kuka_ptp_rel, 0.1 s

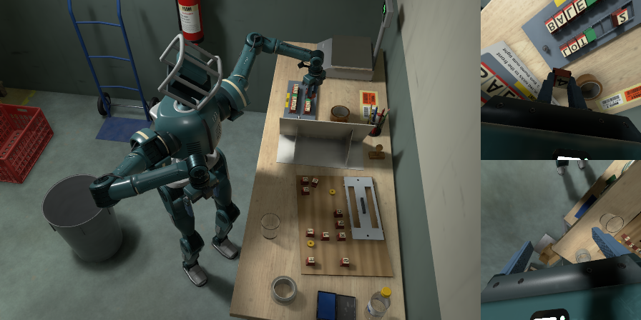R joints 132 53 -104 116 -59 97 -118, 360 -210 346, 0 0 -100, 0 100 0, 110. L joints 64 125 -80 91 105 -78 -42, 141 676 184, 0 0 -100, 13 99 0, 25. Torso joints 500. Base. Camera 1075 -670 1560, -48 43 -76, 69 72 -3

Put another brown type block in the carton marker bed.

L: PTP_REL {A1 0.81, A2 -0.35, A3 -2.02, A4 -2.06, A5 0.08, A6 0.78, A7 -5.96}
L: GRIP(0.0)
